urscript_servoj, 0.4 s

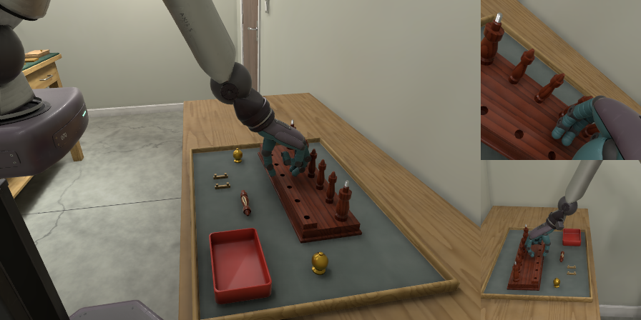R joints 10 46 9 109 10 -12 -17, 574 -2 916, 0 0 -100, 100 1 0, 34, tips 15 22 124, 23 72 125, 6 72 125, -10 40 66, -21 39 60. Torso joints 781. Base. Camera 393 -567 1265, 13 87 -48, 99 -16 -2
servoj([0.1702, 0.8044, 0.1486, 1.9055, 0.1717, -0.2097, -0.2962])
rq_move(164)
set_thumb([0.015, 0.022, 0.124])
set_index([0.023, 0.072, 0.125])
set_middle([0.006, 0.072, 0.125])
set_ring([-0.010, 0.040, 0.066])
set_little([-0.021, 0.039, 0.060])
set_torso([0.781])
set_base([0.000, 0.000, 0.0000])

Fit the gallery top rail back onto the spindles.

servoj([0.1769, 0.8355, 0.1554, 1.8991, 0.1623, -0.2366, -0.2952])
rq_move(203)
set_thumb([0.015, 0.029, 0.124])
set_index([0.023, 0.065, 0.125])
set_middle([0.006, 0.064, 0.125])
set_ring([-0.010, 0.040, 0.067])
set_little([-0.021, 0.039, 0.059])
